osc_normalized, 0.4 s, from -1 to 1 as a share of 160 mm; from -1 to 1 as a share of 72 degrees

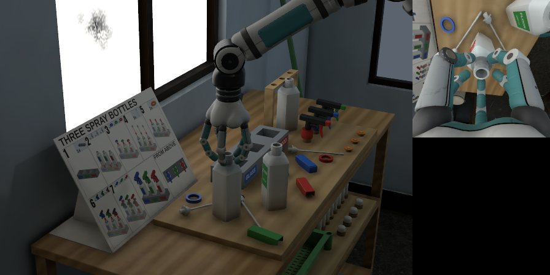R 604 299 188, 0 0 -100, -73 68 0, 44, tips 0 -30 147, 28 -9 146, 18 24 147, -18 24 147, -28 -9 146. Base. Camera -51 1645 882, 43 -81 -40, -88 -47 1

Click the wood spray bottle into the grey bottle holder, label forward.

[-0.001, -0.001, -0.020, 0.000, 0.000, 0.000, 0.54, 0.000, 0.033, -0.002, -0.028, 0.006, 0.001, -0.020, -0.027, -0.001, 0.019, -0.027, -0.001, 0.027, 0.006, -0.001, 0.000, 0.000, 0.000]
